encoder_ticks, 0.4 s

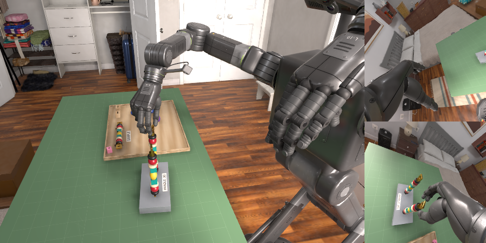R joints 118 65 -110 111 101 -54 1, 455 -238 213, 0 0 -100, 73 68 0, 34, tips 15 22 124, 23 72 126, 7 71 125, -10 40 64, -22 39 58. L joints 131 54 -76 113 98 -104 60, 362 218 439, 0 0 -100, -100 0 0, 96, tips 15 12 123, 21 -106 124, 4 -106 125, -13 -107 122, -28 -104 102. Torso joints 320. Base. Camera 665 437 643, -37 -78 -51, -91 43 0
3391,2793,796,3308,3200,1438,2056,34,15,22,124,23,72,126,7,71,125,-10,40,64,-22,39,58,3538,2663,1180,3335,3162,864,2733,96,15,12,123,21,-106,124,4,-106,125,-13,-107,122,-28,-104,102,320,0,0,2048

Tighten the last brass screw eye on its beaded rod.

3197,2700,1006,3073,3485,1172,1373,34,15,23,124,23,71,126,7,72,125,-10,40,66,-22,39,60,3537,2664,1179,3336,3162,865,2733,96,15,12,123,21,-106,124,4,-106,125,-13,-107,122,-28,-104,102,320,0,0,2048
